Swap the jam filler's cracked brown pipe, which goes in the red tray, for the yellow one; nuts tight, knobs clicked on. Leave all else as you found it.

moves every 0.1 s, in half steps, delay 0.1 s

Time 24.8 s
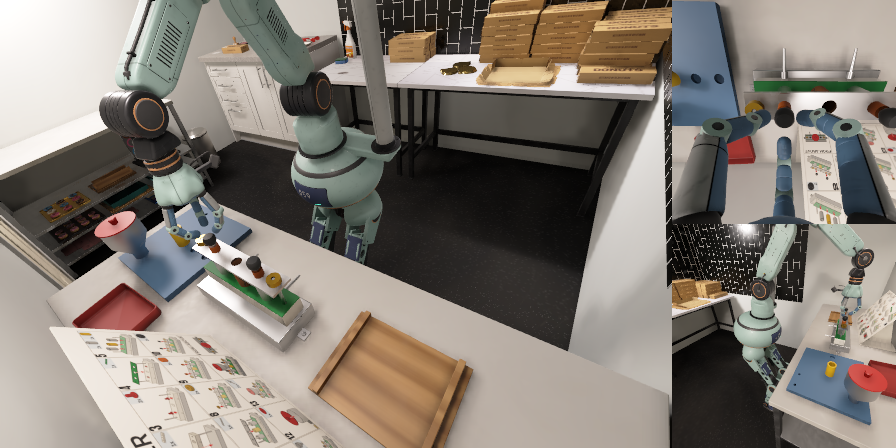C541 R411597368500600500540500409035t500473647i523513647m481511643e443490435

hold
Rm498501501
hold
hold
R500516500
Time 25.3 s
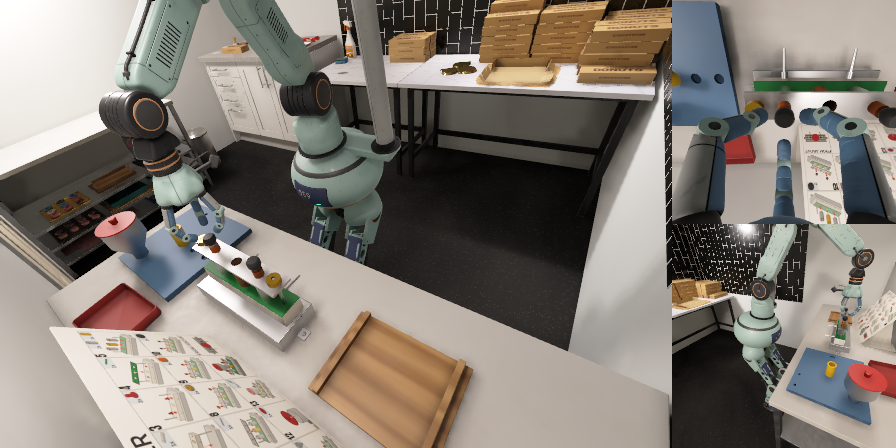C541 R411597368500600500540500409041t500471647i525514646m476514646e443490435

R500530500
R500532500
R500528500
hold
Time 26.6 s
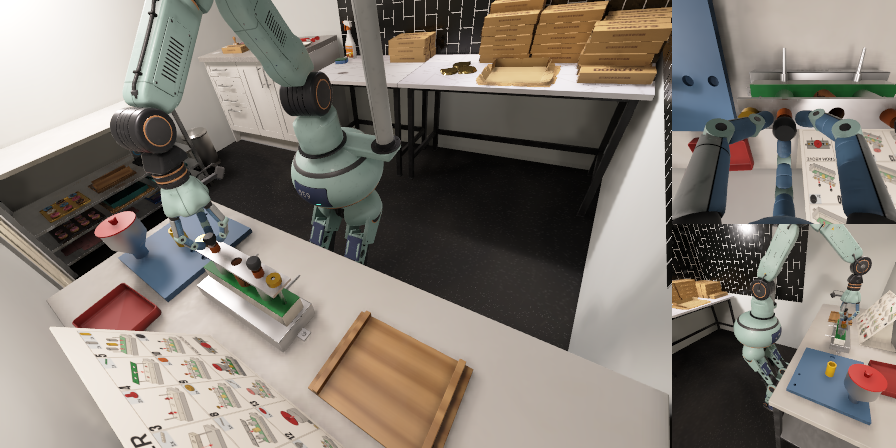C541 R411604368500600500540500409029t500478646i520512646m481511646e441492432

Rt500504500i496498500
Rt500500499i499499500m502499500
Rt500508496i489493494m515492493
Rt500513494i483489490m521488489
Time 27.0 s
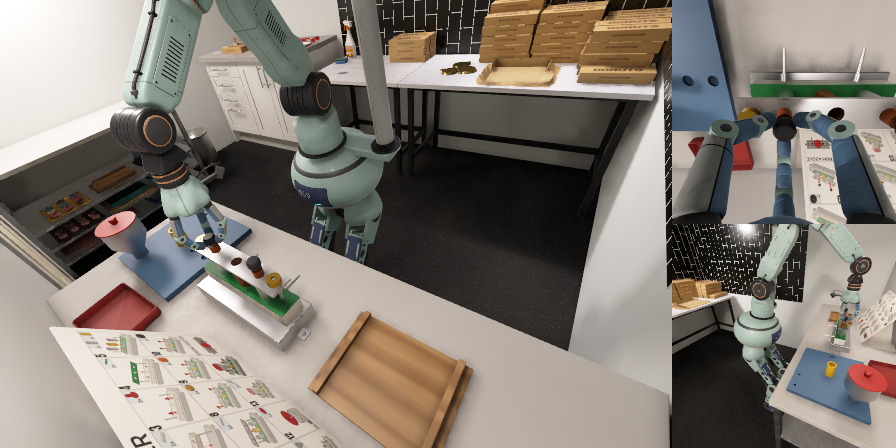C541 R411604368500600500540500409026t500481647i517511647m480512647e441492432

Rt500516493i480489488m522488488
Rt500516492i478489487m522487487
Rt500516492i477489486
Rm523487486
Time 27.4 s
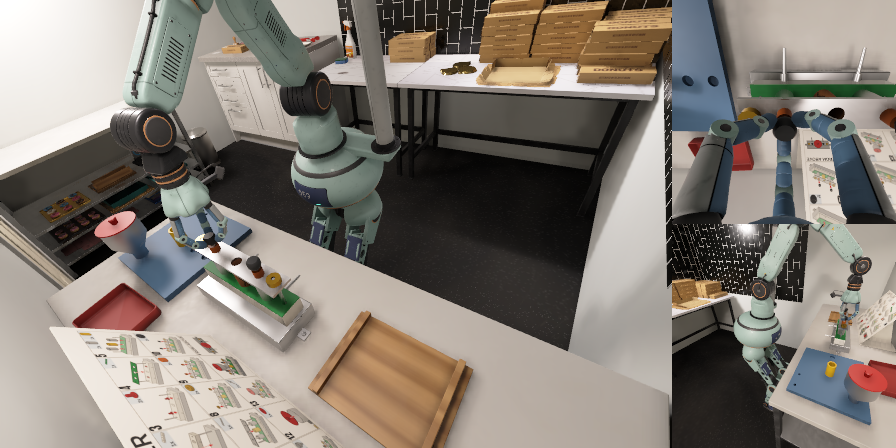C541 R411604368500600500540500409022t500482645i517509646m483510646e441492432

R500500500t500516491i476489485
Rt500517491m524487485
R500496500i475488484m525486484
R500490500t500517491i474488484m526486484
R500486500t500518490i474488483m526486483
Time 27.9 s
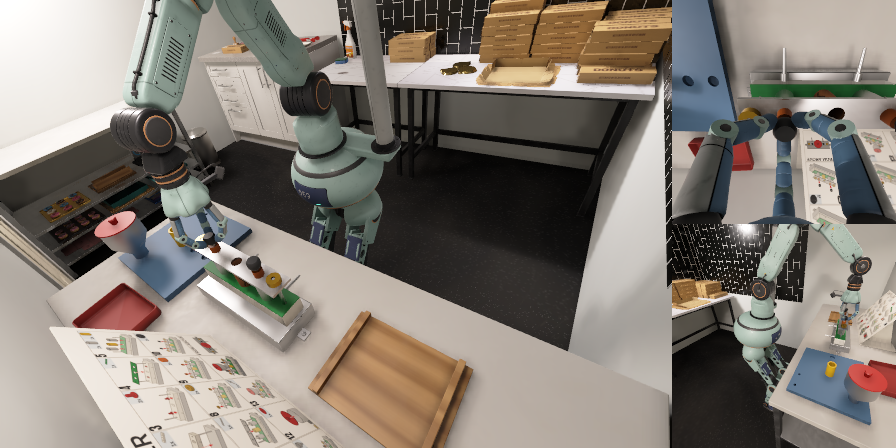C541 R411604368500600500540500409021t500483645i517509646m483510646e441492432

R500484500i473488483m527485483
R500484500i473488482m527485482
R500482500t500521488i470486479m530483479
R500480500
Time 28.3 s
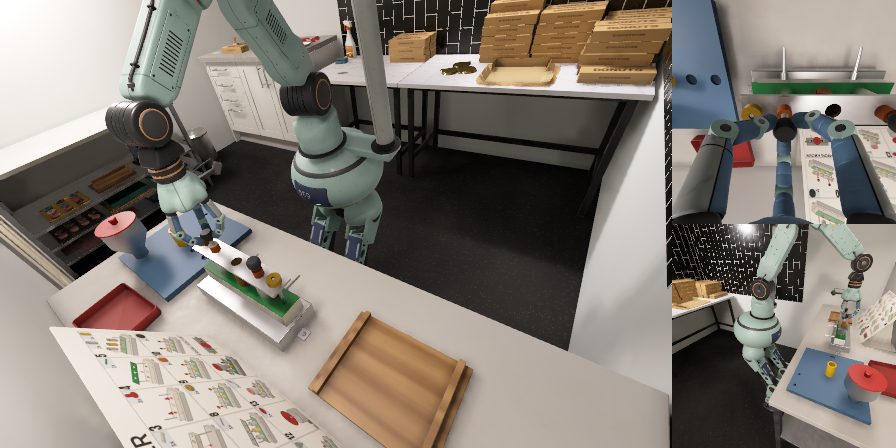C541 R411600368500600500540500409021t500483645i516509645m483510646e442491433

R500476500i471486480
R502462504m531484479
R505442507
R514456529500502500500
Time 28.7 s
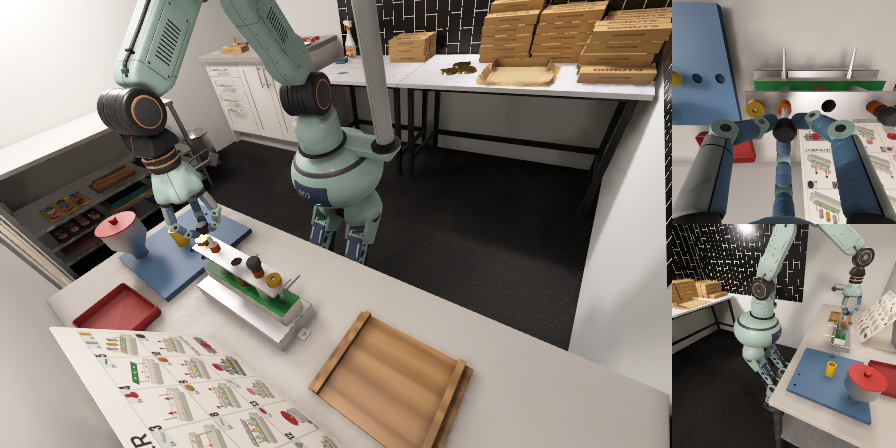C541 R411594368500600500540500409021t500483645i516509645m483509646e443489436

R529502558500504500500
R538540575501506498500
R539550580501508498500
R538554578500508500500
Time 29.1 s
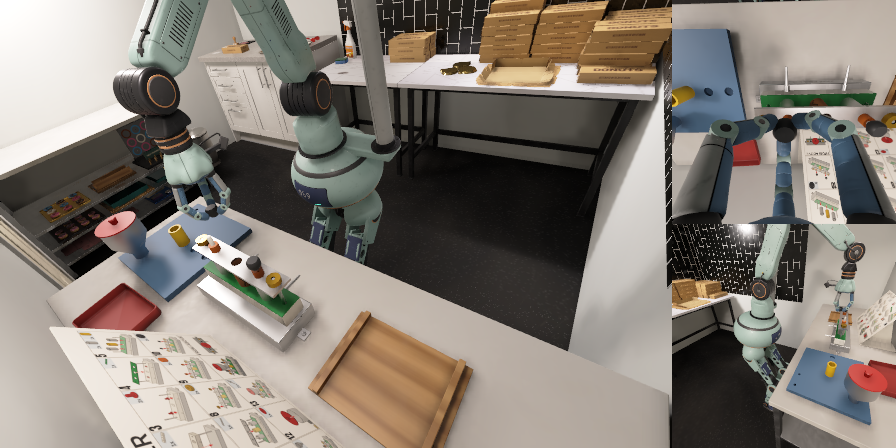C541 R416593379500600500538500407021t500483645i516509645m483510646e448485445

R536560574502506501500
R532570565502504501500
R526582552501504498500
R519592536
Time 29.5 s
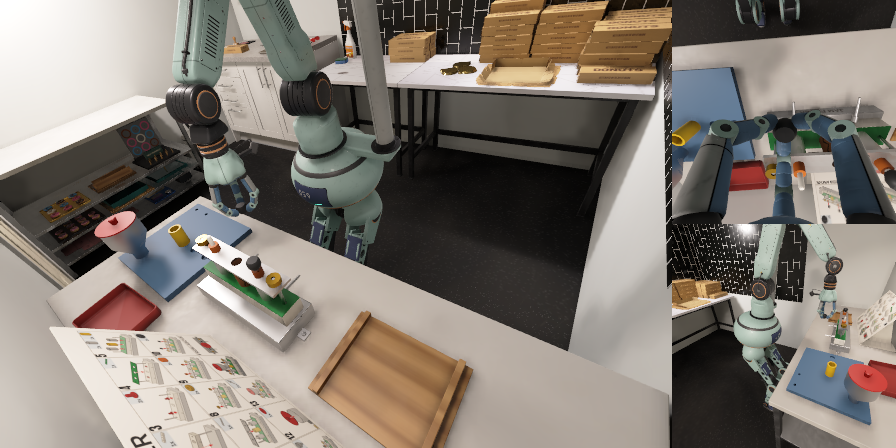C541 R424607394500600500533500406021t500483645i516509645m483510646e450483450

R510596519
R506600510
R502596504t500520489i471487481m531485479
R502584501
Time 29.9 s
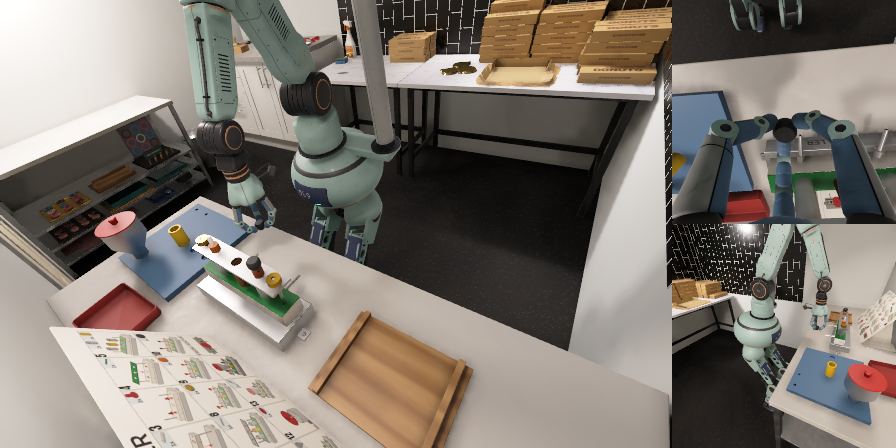C541 R426628400501600500532500405021t500483645i516509645m483510646e443489437

R502566501
R502548501
R500532500
R500520500t500510495i484493492m517491491
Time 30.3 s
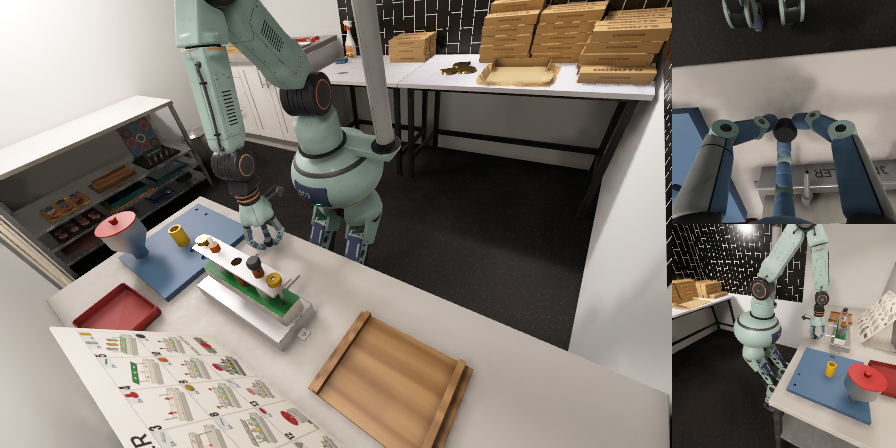C541 R427643400501600500532500405021t500484645i516510645m483510646e437498424

Rt500499500i499500500m501500500
Rt500498500i502501500m498501500
Rt500496500i503502500m497502500
Rt500492501i506504500m494503500
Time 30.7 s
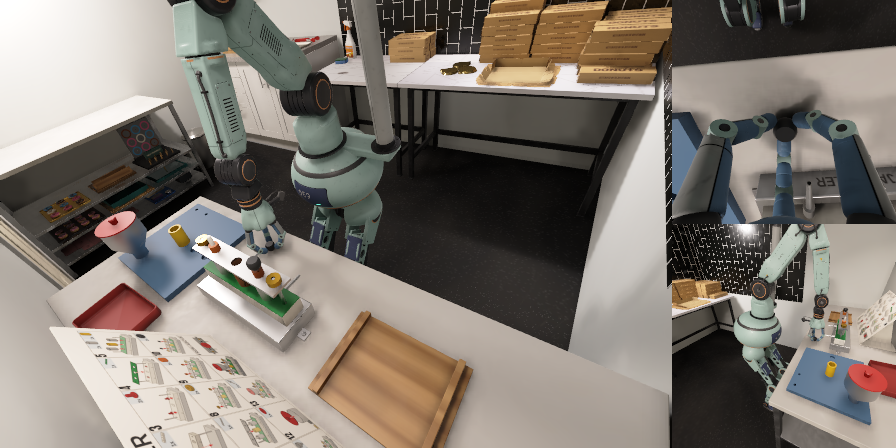C541 R427646400500600500532500405025t500482645i518510646m481511647e436500422

Rt500491501i507504500m494504500
Ri505503501m496502500
hold
hold
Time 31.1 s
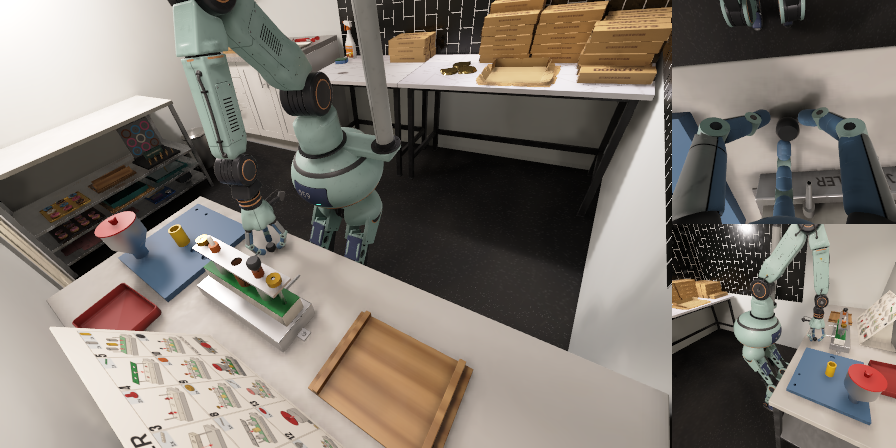C541 R427645400500600500532500405040t500473646i524514646m475514646e436500422

hold
R500484500
R498466499t500499500
R498444499
R500426500
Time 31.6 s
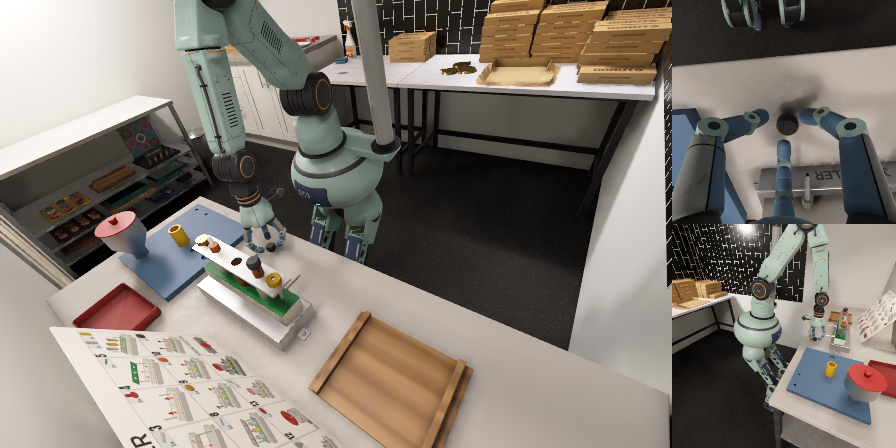C541 R426642400500600500532500405041t500472646i525515647m475514646e437497425

R500410500
R499400497
R502398489
R505402475
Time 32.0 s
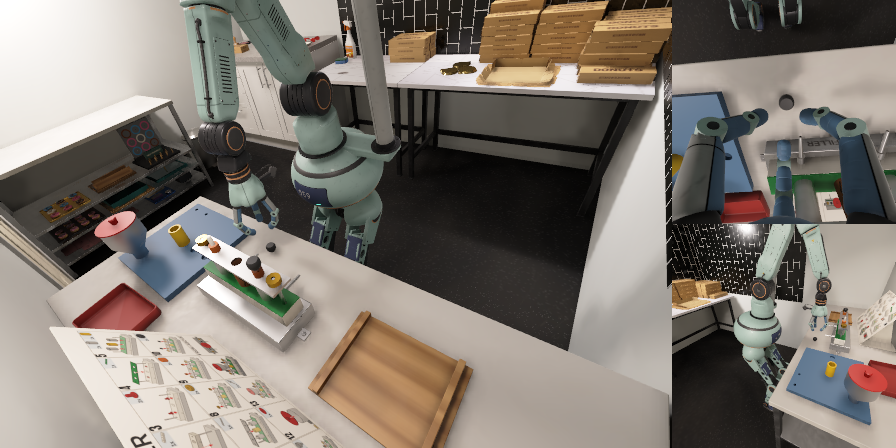C541 R426623400500600500532500405042t500471646i525515647m475514646e445487441

R510414455
R515424435500498500500
R520442417500496500500t500506498i492495497m508495497
R523458407500494500500t500502500i499499500m501499500
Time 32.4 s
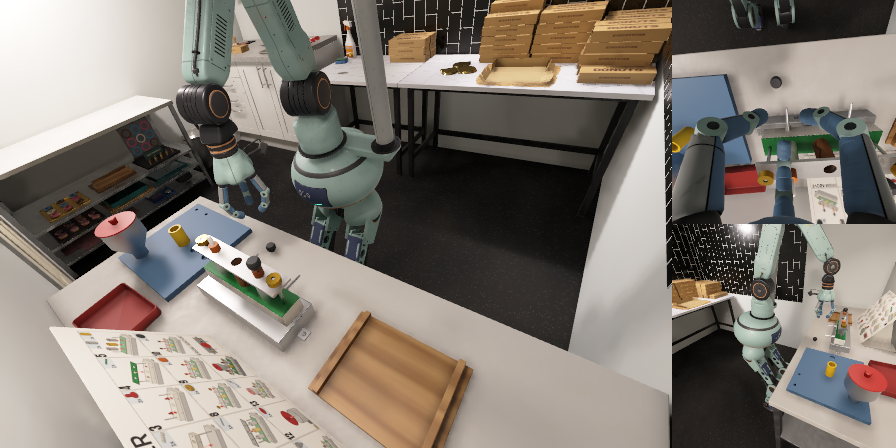C541 R429603391500600500533500406042t500471646i525515647m475514646e451482450

R524468403500494500500t500508498i489493496m511494496
R525470401500496500500t500497501i501501501m498501501
R526472402500496500500t500498501i503502501m497502501
R526470402498496499500
